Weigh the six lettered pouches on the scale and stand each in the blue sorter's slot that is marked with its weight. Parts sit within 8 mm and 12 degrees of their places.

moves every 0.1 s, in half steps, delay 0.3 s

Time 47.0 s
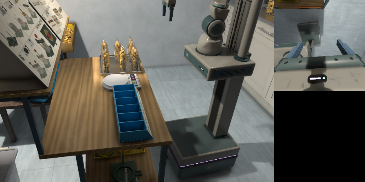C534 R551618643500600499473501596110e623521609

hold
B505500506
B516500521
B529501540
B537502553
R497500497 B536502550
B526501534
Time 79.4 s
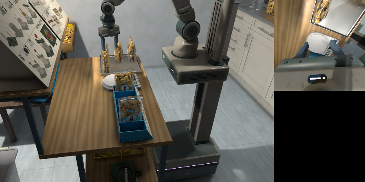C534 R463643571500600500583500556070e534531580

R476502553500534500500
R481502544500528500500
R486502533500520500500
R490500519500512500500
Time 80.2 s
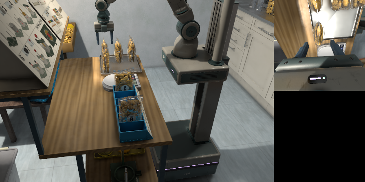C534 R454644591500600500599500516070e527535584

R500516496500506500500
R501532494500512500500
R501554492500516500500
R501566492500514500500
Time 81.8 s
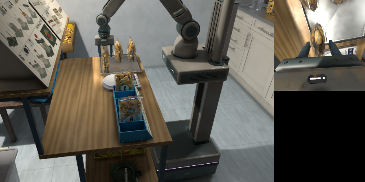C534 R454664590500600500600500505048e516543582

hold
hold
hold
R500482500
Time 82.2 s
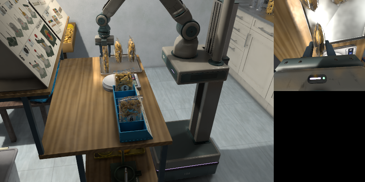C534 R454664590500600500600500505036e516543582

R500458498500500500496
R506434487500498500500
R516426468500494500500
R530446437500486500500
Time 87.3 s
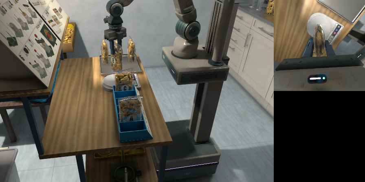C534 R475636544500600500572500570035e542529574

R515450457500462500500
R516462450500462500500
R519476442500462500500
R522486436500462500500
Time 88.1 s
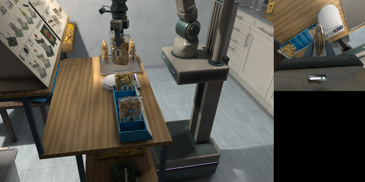C534 R482618524500600500523500597035e549527574

R522530434500464500500
R519556442500470500500
R513578461500480500500
R507588479498490500500
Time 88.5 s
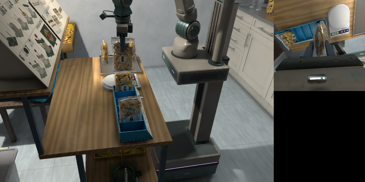C534 R487619509500600500495500600035e547528569

R503586494498496500500
R500576500
R500556500500500500500
R500538500
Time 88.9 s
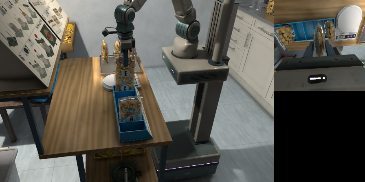C534 R490635502500600500483500599035e541532562

R500518500
hold
hold
hold
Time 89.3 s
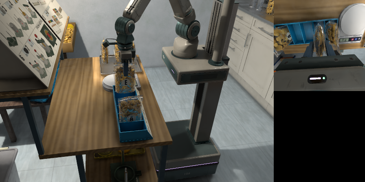C534 R490646502500600500483500598035e537536558

hold
R500510502
R500522502
R500534500
R500542500
R500550500
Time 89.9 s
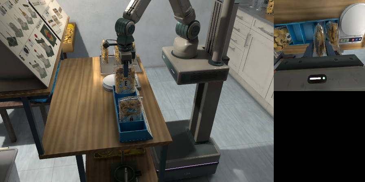C534 R490648502500600500483500598035e536536558

R500554500
R500546500
R502534500
R500518500
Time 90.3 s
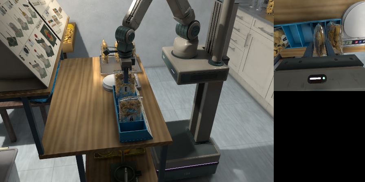C534 R490657502500600500483500598035e533539555

hold
hold
R500502500500500500514
hold
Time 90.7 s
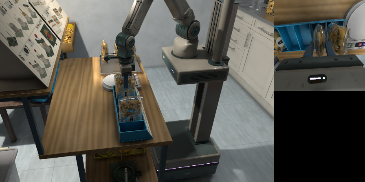C534 R490663502500600500483500599035e530542552

hold
hold
R500494500
R500480500
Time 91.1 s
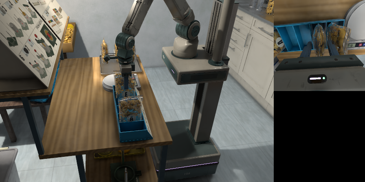C534 R490663502500600500483500599049e530543552

R500458500
R502430502
R501412506
R501410524500508500500
R500424548500516500500
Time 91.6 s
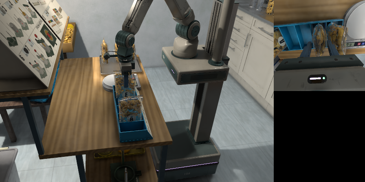C534 R490659502500600500483500598049e532541554

R503456579500526500500
R504488601500534498521
R505504611500538498500
R503506611502538500500
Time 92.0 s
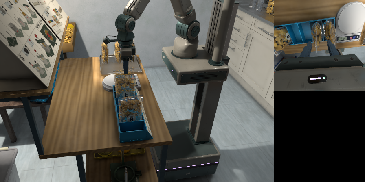C534 R490642507500600500488500599049e540533562

R505504611502538500500
R505504611500538500500
R505504611500538500500
R505504611500538500500
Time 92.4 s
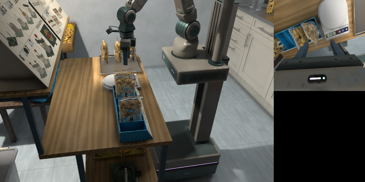C534 R490641529500600500513500599070e546528572

R505502609500538500500
R505502611500538498500
R505504611502536498500
R503504611502536500500
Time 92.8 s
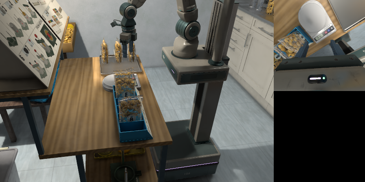C534 R491641552500600500540501592070e552525580

R503504609500538500500
R505502611500538500500
R505504611500538500500
R505504609502538500500
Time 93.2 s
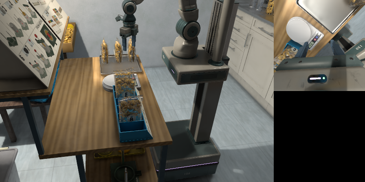C534 R492642574500600500563500578070e556523585

R503504609502538500500
R503502611502538500500
R503502611500536500500
R504504605500536500500
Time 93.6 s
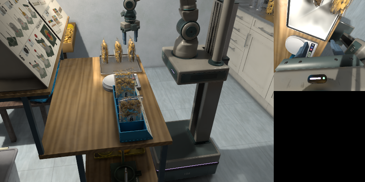C534 R492643597500600499582500558070e556523590

R503504593500532500500
R503502577500526500500
R503502557502520500500
R502502536502514500500
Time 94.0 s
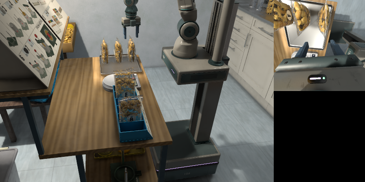C534 R493643620500600500594500535070e552524594

R500500518
hold
hold
hold
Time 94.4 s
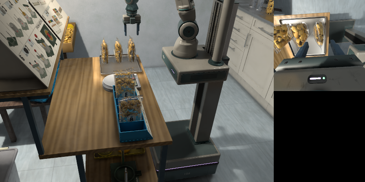C534 R493644633500600500598500520070e548525597

hold
hold
R498516500500502500500
R496534502500504500500
R496556503498506498500
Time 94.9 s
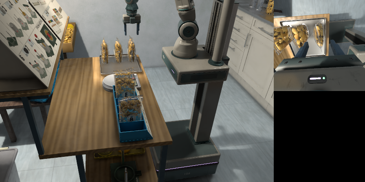C534 R493644633500600500598500519070e548525597

R496566503
R498566502500502500500
R498558498
R500546498
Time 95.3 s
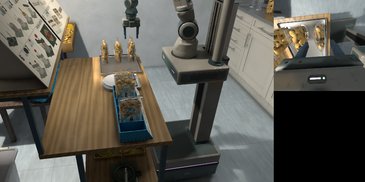C534 R492652634500600500599500516070e543528598

R500532500
R500516500
R500504500
hold
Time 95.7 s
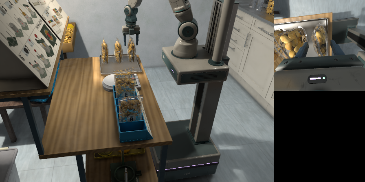C534 R492663634500600500599500516070e533532601

R500498502500500500462
hold
R500500500
hold
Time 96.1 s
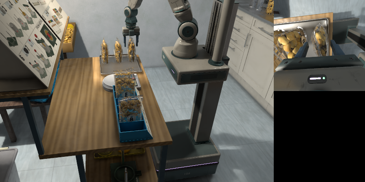C534 R492664634500600500599500516069e531533602

hold
hold
hold
hold
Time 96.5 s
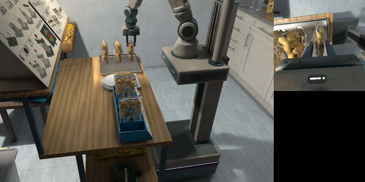C534 R492664634500600500599500516037e532533602

R500482500
R500460498
R497436488
R493426471500498500500
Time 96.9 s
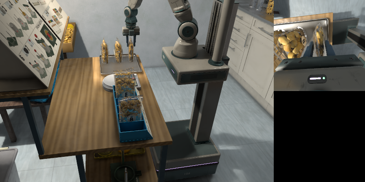C534 R492664634500600500599500516035e532533602

R487446440500496500500
R480474411500492500500
R476494394500492500500
R474498394500492500500
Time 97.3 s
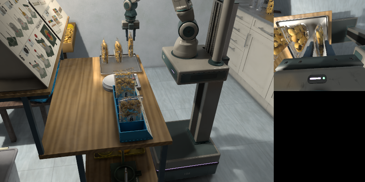C534 R491651630500600500599500516035e540528598

R476500394500492500500
R474500394500492500500
R474500394500492500500
R474500394500492500500
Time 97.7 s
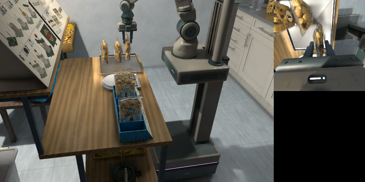C534 R487650609500600500598500522035e545526591

R476500394498492500500
R476500394498492500500
R474498394500492500500
R474500394500492500500
